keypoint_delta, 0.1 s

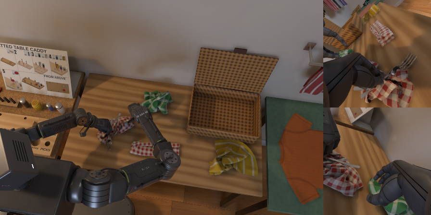R -145 1310 618, -1 100 -1, -45 0 89, 35, tips 12 15 105, 17 63 106, 0 63 106, -11 63 102, -23 65 91. L -294 1375 546, 0 100 0, -100 0 -3, 0, tips 12 -35 105, 18 -44 106, 5 -43 106, -10 -38 102, -23 -40 92. Base. Camera 1420, 1 89 45, 100 -1 0

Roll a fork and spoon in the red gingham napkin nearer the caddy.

R500500500502500496498500504t500499500i500500500m500500500r500500501l500500500 L491488503499499500499499500t505464478i497522489m499511494r500499500l500500500 B500500500
